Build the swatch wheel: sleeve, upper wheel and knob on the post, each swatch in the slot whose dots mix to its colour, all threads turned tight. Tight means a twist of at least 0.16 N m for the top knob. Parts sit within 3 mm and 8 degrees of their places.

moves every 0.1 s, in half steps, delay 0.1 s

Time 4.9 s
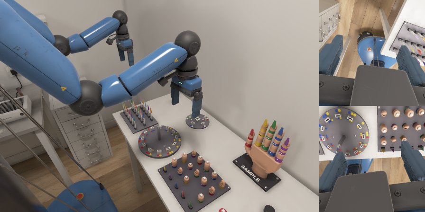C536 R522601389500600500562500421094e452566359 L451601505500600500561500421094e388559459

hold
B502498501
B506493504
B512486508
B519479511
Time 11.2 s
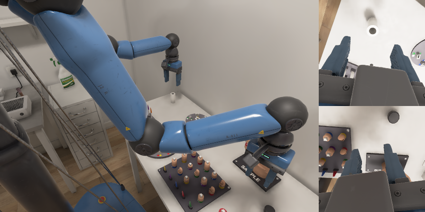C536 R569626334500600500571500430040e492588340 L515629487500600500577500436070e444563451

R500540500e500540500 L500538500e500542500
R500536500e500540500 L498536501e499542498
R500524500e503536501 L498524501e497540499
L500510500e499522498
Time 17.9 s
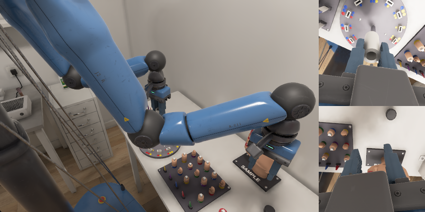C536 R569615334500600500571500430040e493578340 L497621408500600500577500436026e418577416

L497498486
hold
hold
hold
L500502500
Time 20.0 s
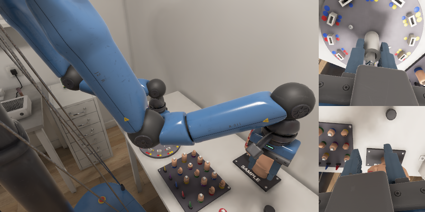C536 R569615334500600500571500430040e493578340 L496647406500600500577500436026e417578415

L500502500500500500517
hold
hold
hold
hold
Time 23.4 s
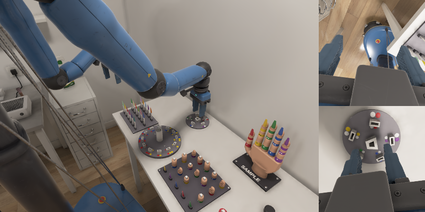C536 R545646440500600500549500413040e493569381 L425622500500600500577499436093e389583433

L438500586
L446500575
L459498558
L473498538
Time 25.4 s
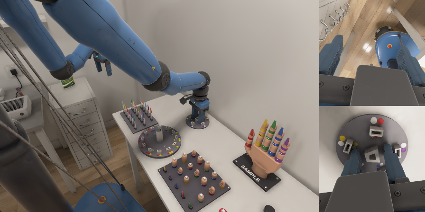C536 R545657440500600500549500413040e497564386 L410623521500600500577500436093e390580445

R500500500500500500460
hold
hold
hold
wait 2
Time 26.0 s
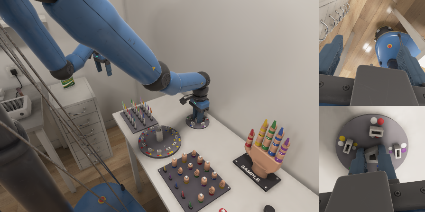C536 R545657440500600500549500413021e497564386 L410623521500600500577500436093e390580445

R500490500
R500474500
R495452496500506500500
R485426490500512500500
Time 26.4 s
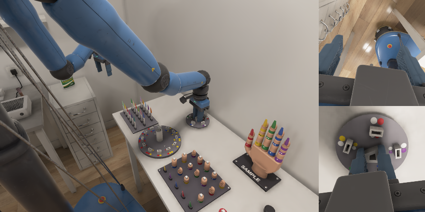C536 R545653440500600500549500413021e494567383 L410623521500600500577500436093e390580445

R469412478500526500500
R451412466500544500500
R436422456500556500500
R424442447499570503500
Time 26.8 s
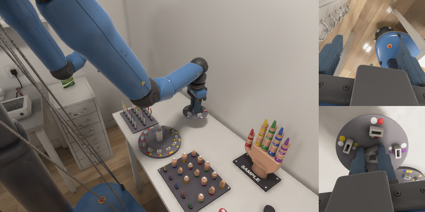C536 R537635435501600500525500403021e483577372 L410623521500600500577500436093e390580445

R413464439499580503500
R407484438498582501500
R408496435498584501500
R408500435500584500500
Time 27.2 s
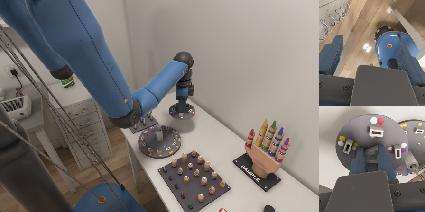C536 R518628422500600500467500406021e469583356 L410623521500600500577500436093e390580445

R413500439500580500500
R424500447499570503500
R439502457499556503500
R459502473500538500500
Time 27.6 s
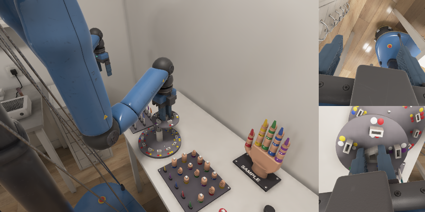C536 R500628409500600500422500438021e458584341 L410623520500600500577500436093e390580445

R479502487500522500500
R493506495
R497510499
R500506500
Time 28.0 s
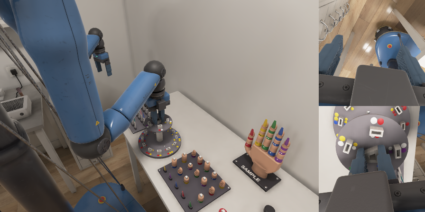C536 R496629406500600500413500450021e456584338 L410623521500600500577500436093e390580445

hold
hold
hold
R500500500
R500502500
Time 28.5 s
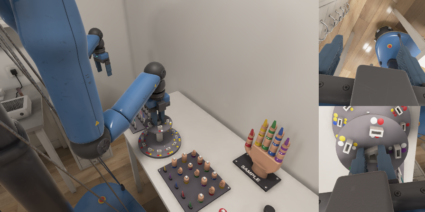C536 R496630406500600500414500450021e456584338 L410623521500600500577500436093e390580445

R500506500
R500508500
R499510498
R499510498
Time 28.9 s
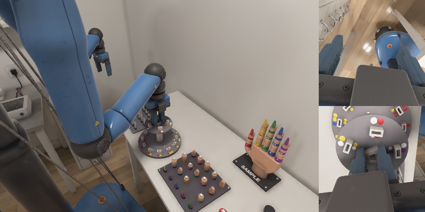C536 R496631406500600500414500450021e456584338 L410623521500600500577500436093e390580445

R500510500
R500508500
R500508500
R500510500
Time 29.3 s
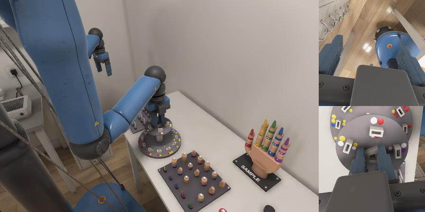C536 R496634406500600500414500450021e456584337 L410623521500600500577500436093e390580445

R500510500
R500510500
R500510500
R499508498
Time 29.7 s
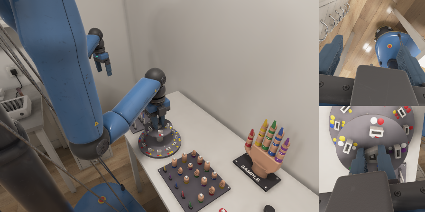C536 R496636406500600500414500450021e456584337 L410623521500600500577500436093e390580445

R499508498
R500510500
R500510500
R500510500
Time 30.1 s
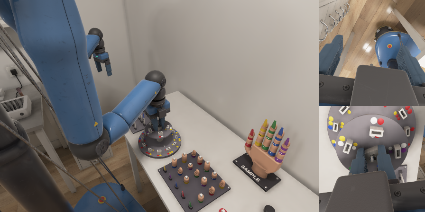C536 R496638406500600500414500450021e456584337 L410623521500600500577500436093e390580445

R500506500
hold
hold
R500502500500500500515
hold
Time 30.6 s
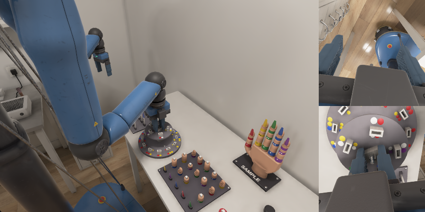C536 R496639406500600500414500450021e456584337 L410623521500600500577500436093e390580445

hold
hold
hold
hold
R500494500
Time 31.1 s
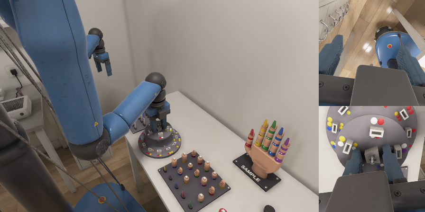C536 R496640406500600500414500450036e456584337 L410623521500600500577500436093e390580445

R500480500
R500464500
R500454500
R501458497500498500500
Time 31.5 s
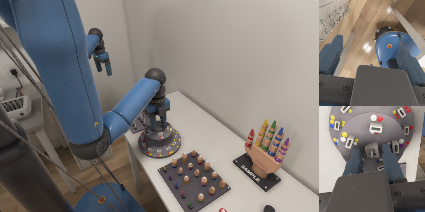C536 R496633406500600500414500450036e456584337 L410623521500600500577500436093e390580445

R508476491500494500500
R521492481500490500534
R541498463500480500500
R558500444500470500500
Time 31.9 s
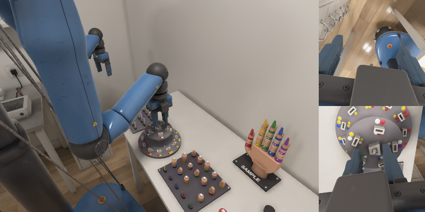C536 R501629401500600500419500442044e455584337 L410623521500600500577500436093e390580445

R572500432500462500500
R579500425499458498500
R583500423499458498500
R583500423497458499500
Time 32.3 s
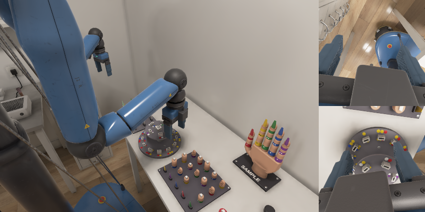C536 R518629386500600501439501420070e454584339 L410623520500600500577500436093e390580445

R585500424497456499500
R585500424499456498500
R583500423499458498500
R583500423499458498500
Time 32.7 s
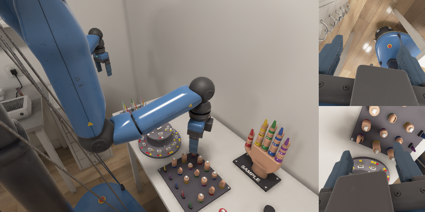C536 R536630369499600501468500405070e461584344 L410623521500600500577500436093e390580445

R583502423499456498500
R584506422497456499500
R584516422497458499500
R584526425499458498500
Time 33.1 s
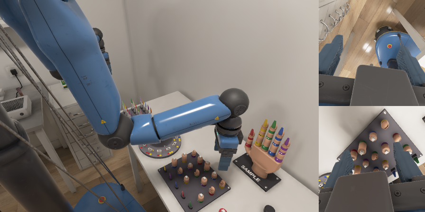C536 R554631352499600500500500400070e475583345 L410623521500600500577500436093e390580445

R584532425499458498500
R583536423499458498500
R581538424499458498500
R577536429499460498500
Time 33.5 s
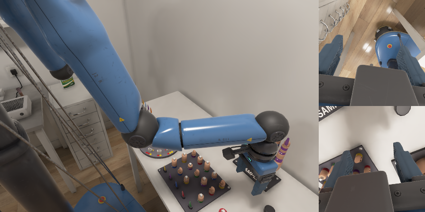C536 R572639336499600501532501405070e492578341 L410623521500600500577500436093e390580445

R564530443499466498500
R548526459499476498500
R529518474499486498500
R512508489499494498500
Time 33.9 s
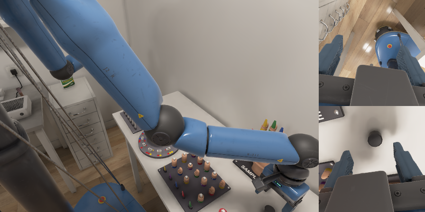C536 R582645326500600501549501413070e503573337 L410623520500600500577500436093e390580445

R503502498
hold
R500500500
hold
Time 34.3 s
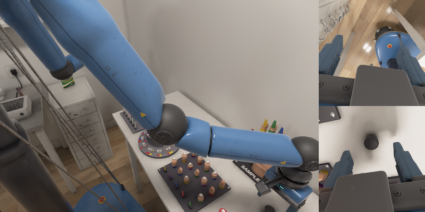C536 R583646326500600500550500413070e505572337 L410623521500600500577500436093e390580445

hold
R500512500500490500486
R501528502500480500500
R501542502500480500500
R501548502500486500500
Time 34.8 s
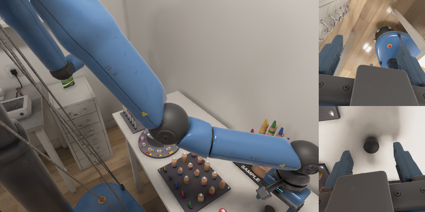C536 R583652326500600500559500419059e507571336 L410623521500600500577500436093e390580445

R501538502500492500500
R500524500
hold
hold
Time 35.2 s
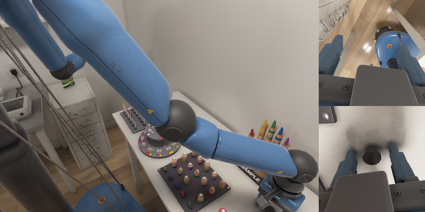C536 R583658326500600500562500422056e510569336 L410623521500600500577500436093e390580445

hold
R498500501
R500500500500500500460
R500500500500500500460
R500500500500500500460
hold
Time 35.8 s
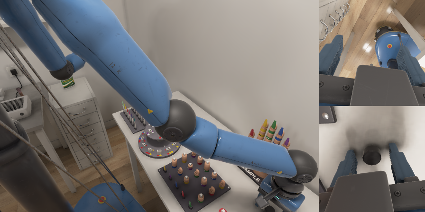C536 R583658326500600500562500422056e510569336 L410623521500600500577500436093e390580445

hold
R500498500500500500460
hold
hold
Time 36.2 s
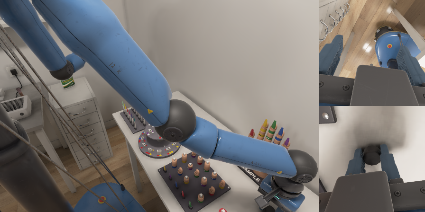C536 R583658326500600500562500422029e510569336 L410623521500600500577500436093e390580445

R500498500
R500488500
R498476501
R497456502500498500500
R491440508500490500500
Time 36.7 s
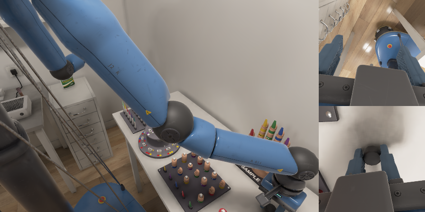C536 R583652326500600500562500422029e507571337 L410623521500600500577500436093e390580445

R474434524500474500500
R455432542500458500500
R434432558500440500500
R422436570501426502500
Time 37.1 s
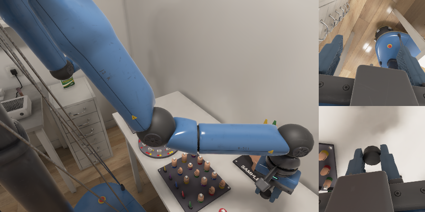C536 R574637334501600500583499444029e494578341 L410623520500600500577500436093e390580445

R417448577499418503500
R416464578499418503500
R416482575501418502500
R417496577501418502500
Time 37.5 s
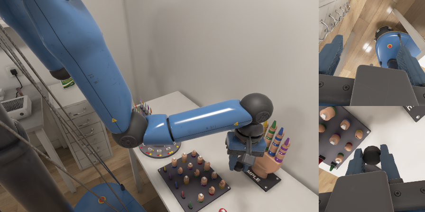C536 R556628351500600499600500502029e477583345 L410623521500600500577500436093e390580445

R417500577501418502500
R417500577501418502500
R416502575501418502500
R416502575503420501500
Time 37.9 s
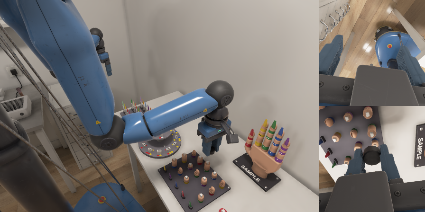C536 R538628368500600499580501560029e463584344 L410623521500600500577500436093e390580445

R417500577503420501500
R417500577500418500500
R417502577500418500500
R417502577501418502500
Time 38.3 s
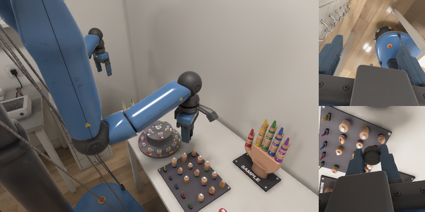C536 R519628384501600499530501595029e455584340 L410623521500600500577500436093e390580445

R417502577502420503500
R419500576501422502500
R427500567501428502500
R439502555501440502500
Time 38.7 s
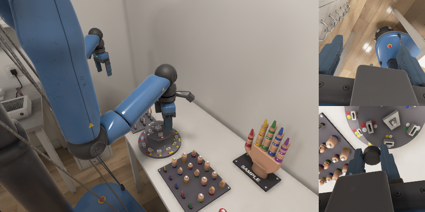C536 R502628400501600499473501596029e455584337 L410623521500600500577500436093e390580445

R458502540501458502500
R474504524501476502500
R488512511501490502500
R498518504
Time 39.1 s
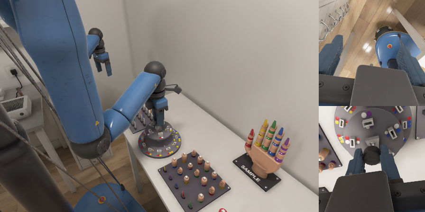C536 R496630406500600499453500588029e456584338 L410623521500600500577500436093e390580445

R500512500
hold
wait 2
R501500502
R501502502
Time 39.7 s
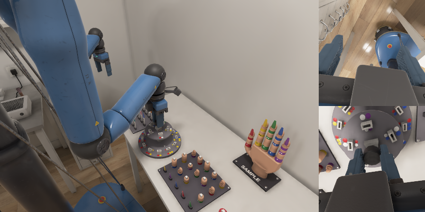C536 R496631406500600500453500588029e456584338 L410623521500600500577500436093e390580445

R501504502
R500506500
R500508500
R500508500
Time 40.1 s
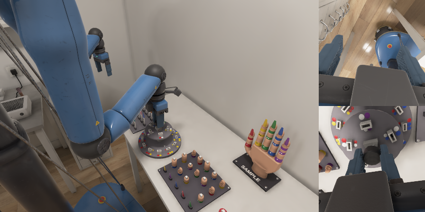C536 R496633406500600500453500588029e456584338 L410623521500600500577500436093e390580445

R500506500
R500506500
R500506500
hold
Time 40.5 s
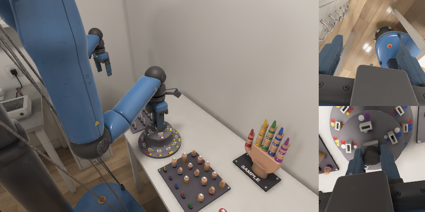C536 R496634406500600500453500588029e456584338 L410623520500600500577500436093e390580445

hold
R500504500500528500500
R500504500500558500500
R500504500500584500500
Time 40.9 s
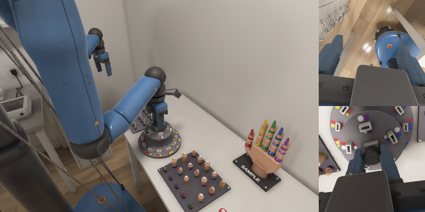C536 R496634406500600500466500594029e456584338 L410623520500600500577500436093e390580445

R500504500500604500500
R500504500500612500500
R500504500500612500500
R500504500500612500500
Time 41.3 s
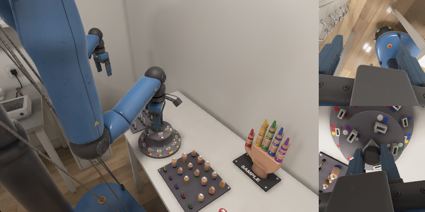C536 R496634406500600500541500591029e456584337 L410623520500600500577500436093e390580445

R500504500500614500500
R500504500500614500500
R500504500500612500500
R500504500500612500500
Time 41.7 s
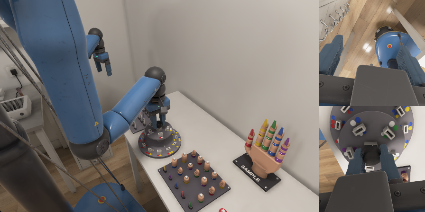C536 R496634406500600500596500529029e456584337 L410623520500600500577500436093e390580445

R500504500500614500500
R500504500500614500500
R500504500500612500500
R500504500498612501500
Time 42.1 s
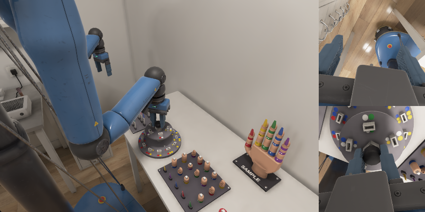C536 R496634406500600500585500447029e456584337 L410623520500600500577500436093e390580445

R500504500498612501500
R500504500500612500500
R500504500500614500500
R500504500500614500500
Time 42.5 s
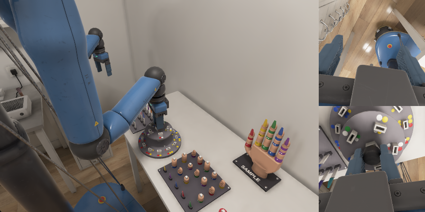C536 R496634406500600500517500401029e456584337 L410623520500600500577500436093e390580445

R500504500500612500500
R500504500500612500500
R500504500500612500500
R500504500500612500500
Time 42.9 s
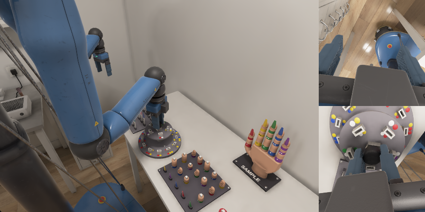C536 R496634406500600500437500422029e456584337 L410623520500600500577500436093e390580445

R500504500500614500500
R500504500500614500500
R500504500500608500500
R500504500500584500500
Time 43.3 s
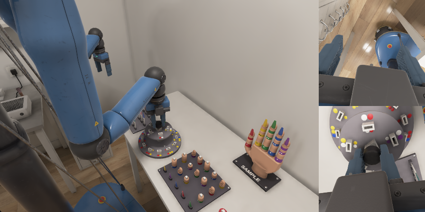C536 R496634406500600500400500495029e456584337 L410623520500600500577500436093e390580445

R500504500500556500500
R500504500500530500500
hold
hold
